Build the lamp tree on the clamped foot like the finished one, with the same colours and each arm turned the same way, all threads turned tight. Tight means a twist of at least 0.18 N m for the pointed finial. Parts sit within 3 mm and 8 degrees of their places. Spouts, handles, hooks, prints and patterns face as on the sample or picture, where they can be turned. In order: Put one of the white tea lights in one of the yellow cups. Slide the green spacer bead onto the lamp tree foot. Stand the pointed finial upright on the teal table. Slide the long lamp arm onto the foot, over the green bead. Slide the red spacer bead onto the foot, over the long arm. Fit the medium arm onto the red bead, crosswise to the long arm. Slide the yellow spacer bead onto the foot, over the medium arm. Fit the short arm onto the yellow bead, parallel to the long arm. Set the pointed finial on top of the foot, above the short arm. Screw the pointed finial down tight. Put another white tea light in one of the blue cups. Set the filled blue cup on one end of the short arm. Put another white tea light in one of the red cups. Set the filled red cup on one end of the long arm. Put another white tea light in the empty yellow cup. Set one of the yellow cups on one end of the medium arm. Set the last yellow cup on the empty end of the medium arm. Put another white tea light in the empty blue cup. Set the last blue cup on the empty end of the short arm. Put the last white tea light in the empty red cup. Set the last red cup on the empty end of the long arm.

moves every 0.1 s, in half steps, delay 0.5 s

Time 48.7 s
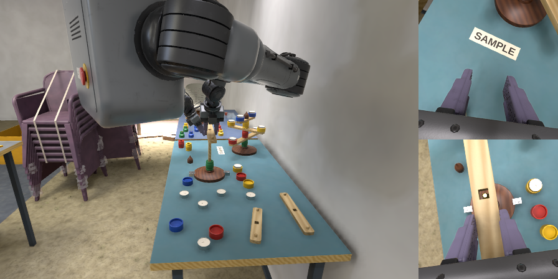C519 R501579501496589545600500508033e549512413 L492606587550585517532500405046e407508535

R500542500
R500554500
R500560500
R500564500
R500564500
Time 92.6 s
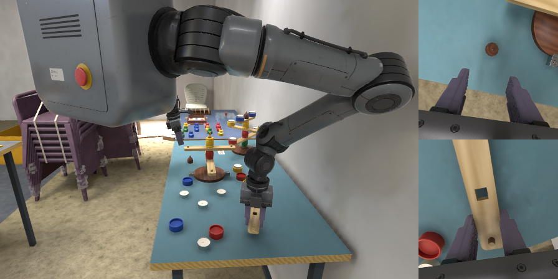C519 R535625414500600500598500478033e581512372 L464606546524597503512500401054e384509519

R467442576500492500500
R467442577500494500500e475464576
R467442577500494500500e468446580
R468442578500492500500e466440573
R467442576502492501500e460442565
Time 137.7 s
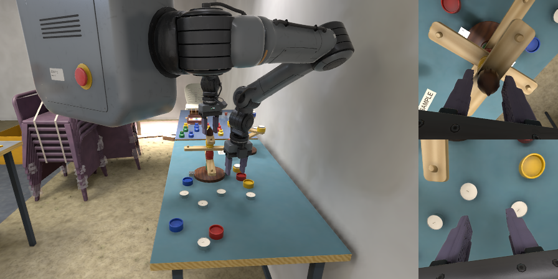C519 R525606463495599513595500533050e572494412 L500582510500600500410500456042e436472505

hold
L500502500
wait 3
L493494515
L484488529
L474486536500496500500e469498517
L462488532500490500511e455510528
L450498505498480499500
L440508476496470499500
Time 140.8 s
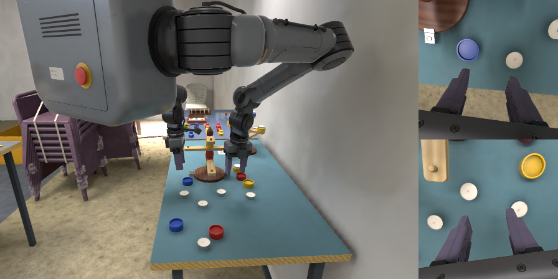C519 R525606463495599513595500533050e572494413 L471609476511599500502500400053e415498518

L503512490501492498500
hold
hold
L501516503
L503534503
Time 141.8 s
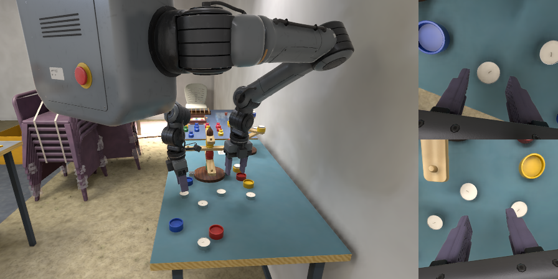C519 R525606463495599513595500533050e572494413 L474625464513599505533500406053e426516511

hold
hold
hold
hold
hold
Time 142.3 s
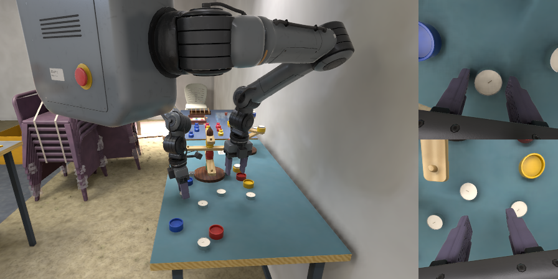C519 R525606463495599513595500533050e572494412 L475632464513599505533500406053e427520509

L498486499
L496470501500500500496
L495452515
L493442534
L495446555
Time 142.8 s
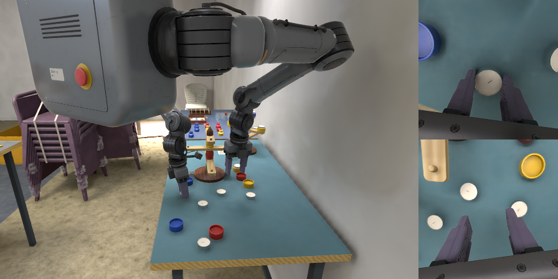C519 R525606463495599513595500533050e572494412 L475632464513599505533500406037e427521509

L496458570
L497486575
L497510573
L499520556
L499516535
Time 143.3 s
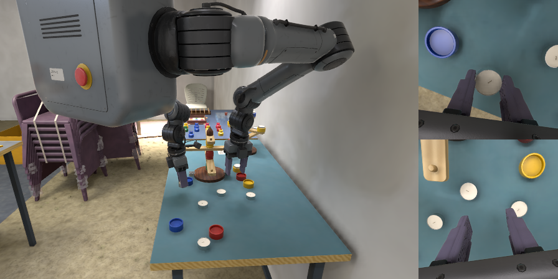C519 R525606463495599513595500533050e572494412 L474620469514599505533500406037e424514513

L499510516
hold
hold
hold
L508510501
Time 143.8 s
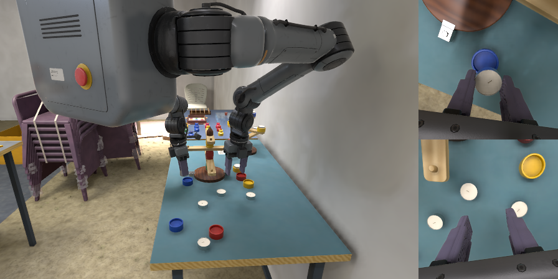C519 R525606463495599513595500533050e572494412 L473619487513599505533500406037e413508517

L518520504e519510494
L518526504e519510494
L513524504
L505520504
L500514500
L500510500
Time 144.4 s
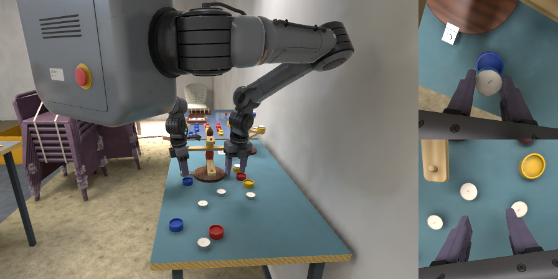C519 R525606463495599513595500533050e572494412 L474621488513599505533500406037e413509517

L500508500
hold
hold
hold
L499500502500500500525
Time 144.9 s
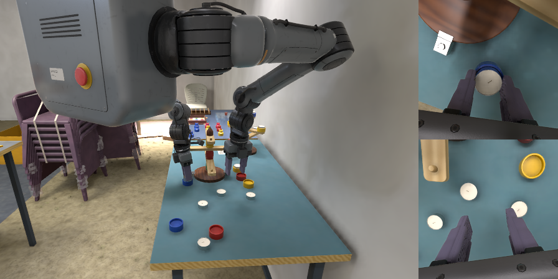C519 R525606463495599513595500533050e572494412 L476627489513599505533500405037e416512516

hold
L500500500
hold
hold
hold
hold
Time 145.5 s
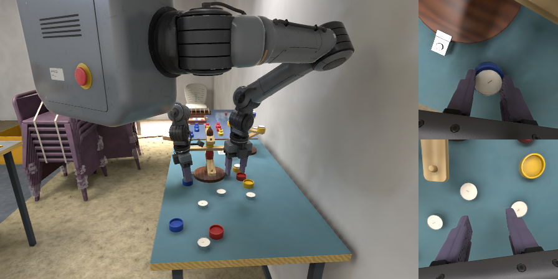C519 R525606463495599513595500533050e572494412 L476628489514599505533500405037e416513515

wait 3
L502514501504500487500
L502528501507500477469
L496524499505500485500
L500510500e481518500
L504502501
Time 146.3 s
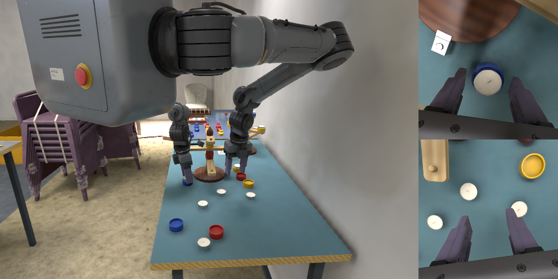C519 R525606463495599513595500533050e572494412 L476628489514599505533500405062e416513515

hold
L500502500
hold
hold
hold
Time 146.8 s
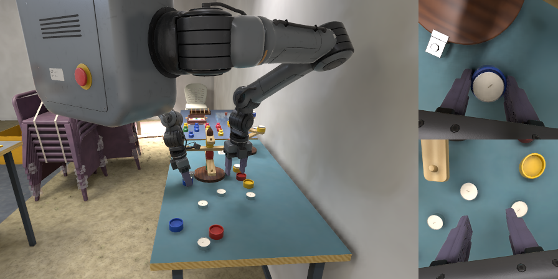C519 R525606463495599513595500533050e572494412 L477632489524597508533500406046e410517516

L494484498
L490462497500502500500
L494434500500508500500
L496414501500516500500
L497402501500522500500
L499396502499524502500e484420512
L502396507499526502500e482420509
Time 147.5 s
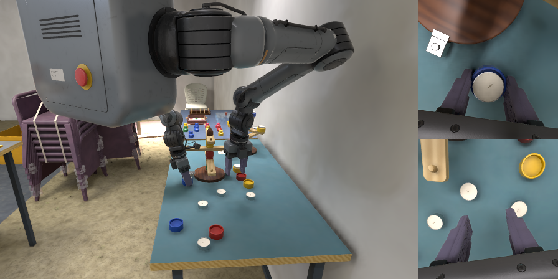C519 R525606463495599513595500533050e572494412 L476631489524597508533500405046e409517516

L508398515500530500500e478422503
L514406530500532500500e475434500
L523414547499532502500e480442498
L529432566499532502500e491454495
L535448579500532500500e502464494
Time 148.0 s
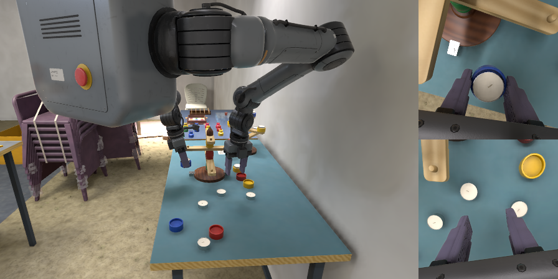C519 R525606463495599513595500533050e572494412 L475607489525597505517500402046e404500520

L537466586500530500500e512476495
L540476591500526500500e529486495
L539482593500526500500e540492494
L537484588500524500500e542492493
L529488566500518500500e540494492
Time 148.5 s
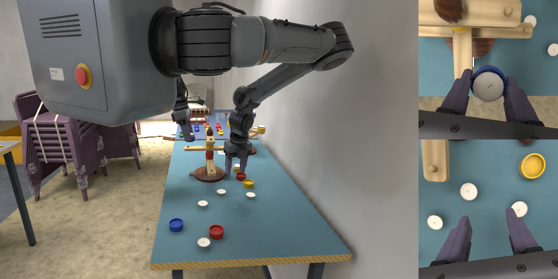C519 R525606463495599513595500533050e572494412 L480583500525597497487500401046e398483520

L519490544501512498500
L510496522503506499500
hold
L500500500500500500500
hold
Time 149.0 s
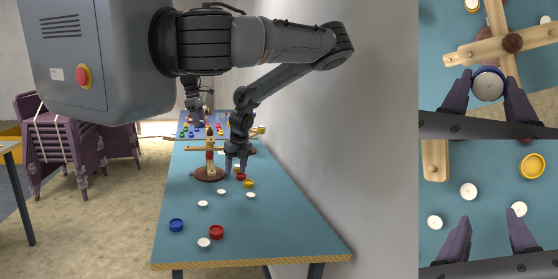C519 R525606463495599513595500533050e572494412 L490576524523597490462499408046e406478518

L500500500
L503502499
L513506494
L523512488
L530518485
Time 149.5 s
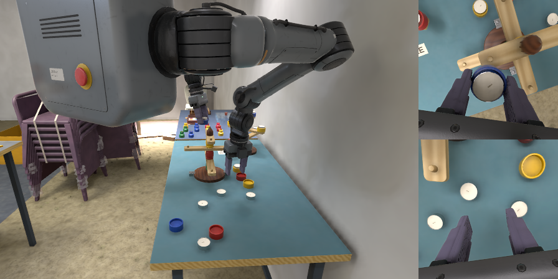C519 R525606463495599513595500533050e572494412 L493574530523597489456500410046e410478517

L530520486
L518520491
L505516497
L499512502
L499510502
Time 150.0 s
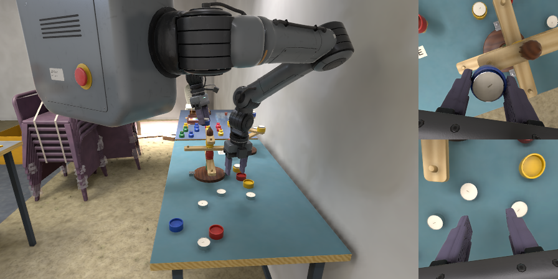C519 R525606463495599513595500533050e572494412 L495576529523597489456500410046e413479517

L500510500
L500514500
L498516499
L498518499
hold
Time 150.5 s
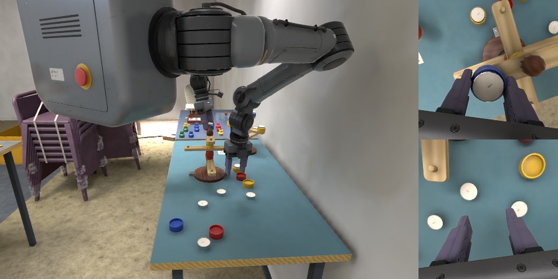C519 R525606463495599513595500533050e572494412 L500581527523597489456500410046e417482516

hold
L500506500
L500500500
L500498500
hold
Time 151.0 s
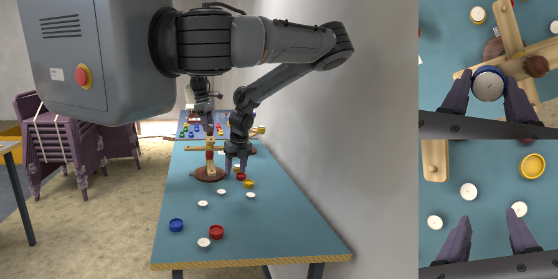C519 R525606463495599513595500533050e572494412 L500582527523597489456500410046e417483516

hold
hold
L500498500500500500516
hold
hold
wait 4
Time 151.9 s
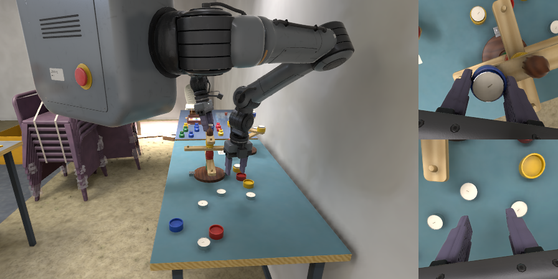C519 R525606463495599513595500533050e572494412 L500582527523597489456500410046e417483516

hold
R489516503 L496482501
R475532507 L488464505499498502500
R460552514 L475462517501488503500
R453564516 L467468525501474503500
R456556513 L460482525501466504500
R470538507 L460494527500464506500
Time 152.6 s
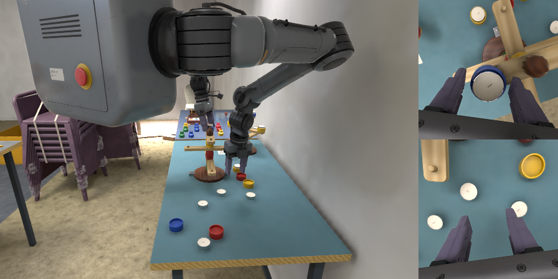C519 R525606463495599513595500533050e572494412 L500582527523597489456500410062e417483516

R488518505 L464500528502464507500
L464500528503462505500
L462500528501462504500
L462502528500464506500
L462500528500464506500
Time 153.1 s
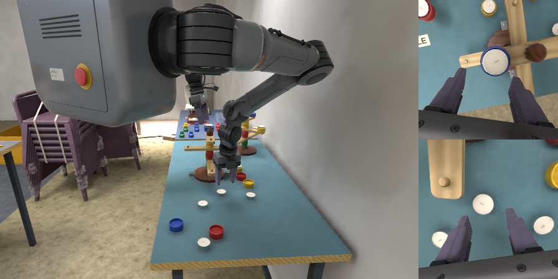C519 R514620466495599513595500533050e565505422 L492574532522597493472500404062e410478517

L462500526498462506500
L462500526498462506500
L464500526498466506500
L472500520499474504500
L481500513499482502500
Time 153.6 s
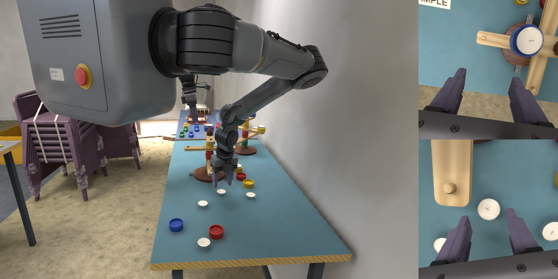C519 R513622466495599513595500533050e564507423 L482574540518598501508500400062e403479519

L489500507499490502500
hold
hold
R499518504
R498534506
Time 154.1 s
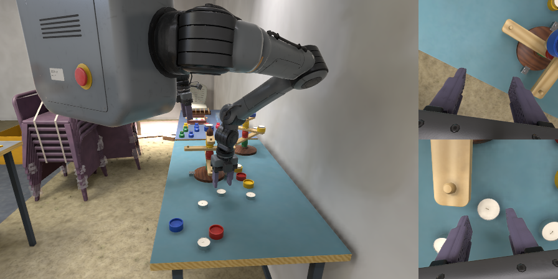C519 R513622466495599513595500533050e564507423 L472574546512599505540499408062e398480519

R498540508
R498538506500500500484
R499526504
R499512502
hold
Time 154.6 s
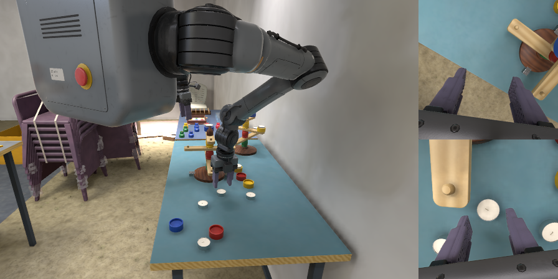C519 R513624467495599513595500533050e563508424 L471574547511599505544500410062e398480519

hold
hold
hold
R500500500500500500496
hold
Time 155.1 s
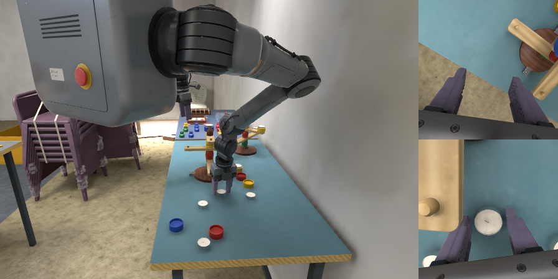C519 R512632468495599513595500532046e561514425 L471574547511599505544500410062e398480519

hold
R501484498
R506468500
R522456518
R538454540
R549456558
R556464567
R557472571
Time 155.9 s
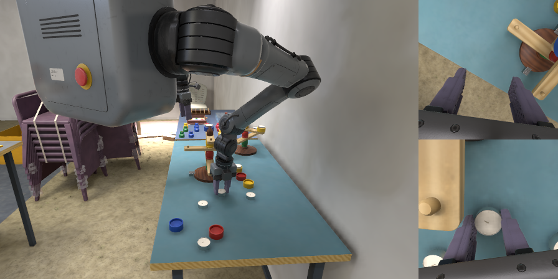C519 R512631468495599513595500532037e561513425 L471574547511599505544500410062e398480519

R556480573
R555496570 L500500500
R551512563501500498500
R538520546
R524518529
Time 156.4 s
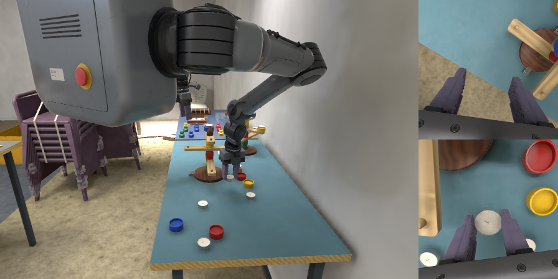C519 R523619480495599513595500532037e563505425 L471574547511599505544500410062e398480519

R512510514
hold
hold
hold
R498510508502500501500
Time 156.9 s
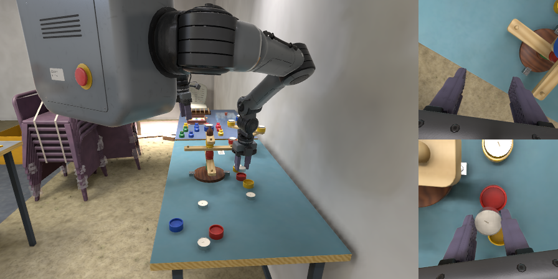C519 R537619497496599513595500533037e558506431 L471574547511599505544500410062e398480519

R495522515501500503500
R493526517501500503500
R494526513 L500500500
R498520506
R499512502
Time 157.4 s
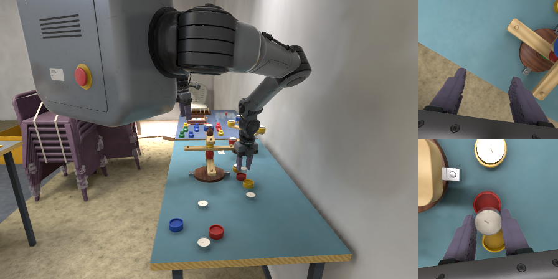C519 R538620499496599514595499533037e556507432 L471574547511599505544500410062e398480519

R500510500
R500508500
R500504500
hold
hold
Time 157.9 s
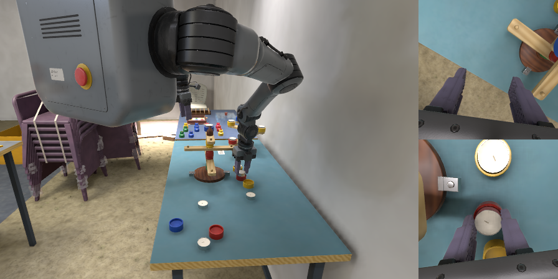C519 R537627502495599514595500533037e552512434 L471574547511599505544500410062e398480519

R501500498500500500525
hold
hold
hold
hold
hold
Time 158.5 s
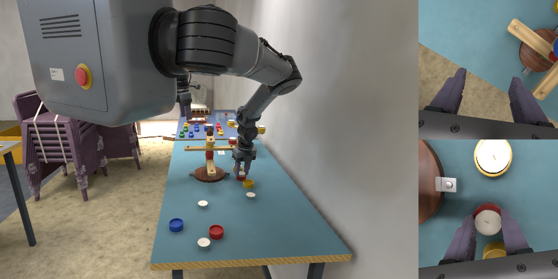C519 R537628502495599514595500533037e552513434 L471574547511599505544500410062e398480519

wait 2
R500516500511500504500
R500528500521500507469
R501524496515500505500
R499510502
hold
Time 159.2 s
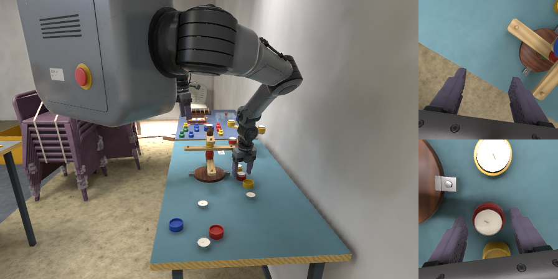C519 R537628502495599514595500533062e552513434 L471574547511599505544500410062e398480519

hold
hold
hold
hold
hold
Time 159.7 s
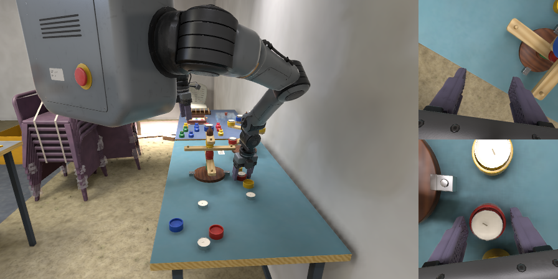C519 R537633502491597524595500533062e556517429 L471574547511599505544500410062e398480519

R502486494
R499468489
R488448479
R473436466
R460434455
R450436452e526452477
